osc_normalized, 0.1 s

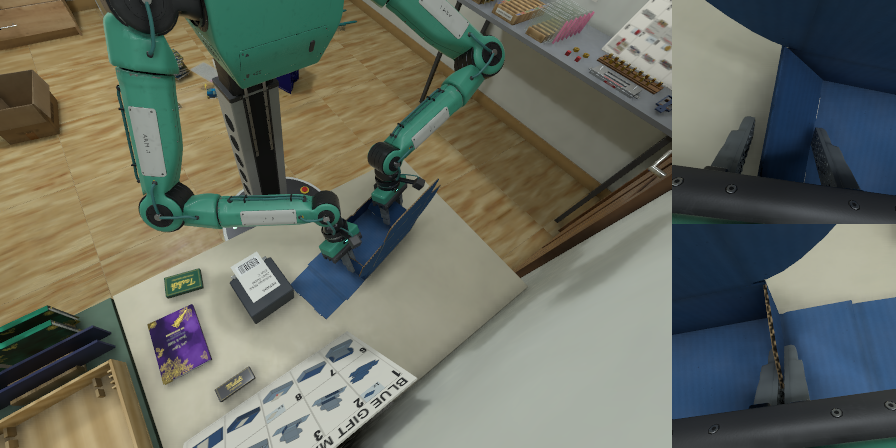R 552 -68 821, 55 10 -83, 18 -98 0, 3. L 496 140 841, 37 11 -92, 21 -98 -4, 56. Base. Camera 749 -364 1613, -36 37 -86, 61 79 9

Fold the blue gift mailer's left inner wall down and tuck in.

[0.000, 0.000, 0.000, 0.000, 0.000, 0.000, 1.00, 0.000, 0.000, 0.000, 0.000, 0.000, 0.000, -0.02, 0.000, 0.000, 0.000]
